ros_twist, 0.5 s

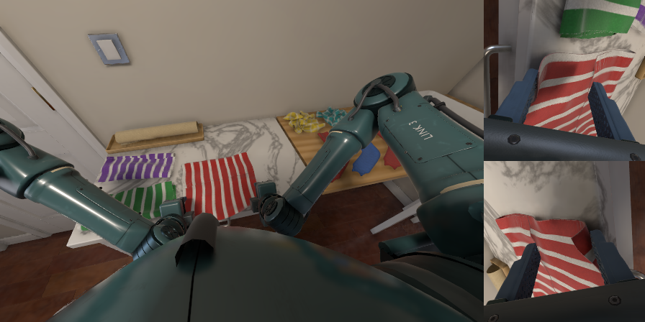R 358 -124 879, 68 0 -73, -73 0 -68, 55. L 352 115 879, 69 -1 -73, 73 0 69, 55. Base. Head -11 49. Camera 106 -15 1353, 65 -13 -75, -20 -98 0

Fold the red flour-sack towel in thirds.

right_twist: {linear: {x: 0.004, y: 0.000, z: -0.004}, angular: {x: 0.01, y: 0.11, z: 0.00}}
right_gripper: {position: 0.055}
left_twist: {linear: {x: 0.002, y: 0.000, z: -0.003}, angular: {x: -0.01, y: 0.04, z: 0.00}}
left_gripper: {position: 0.055}
cmd_vel: {linear: {x: 0.000, y: 0.000}, angular: {z: 0.000}}
head: {pan: 0.00, tilt: 0.00}
